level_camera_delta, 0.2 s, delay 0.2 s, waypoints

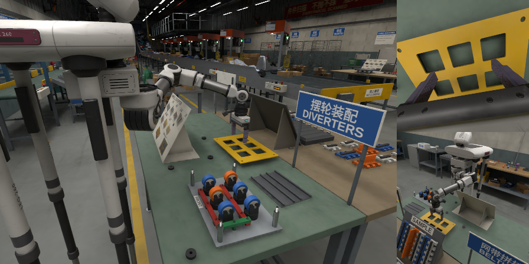R 213 445 1078, -1 100 0, -34 0 94, 110. Base. Camera 534, 0 36 93, 100 1 0

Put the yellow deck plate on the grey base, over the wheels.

R501517500500500500500 B499500500
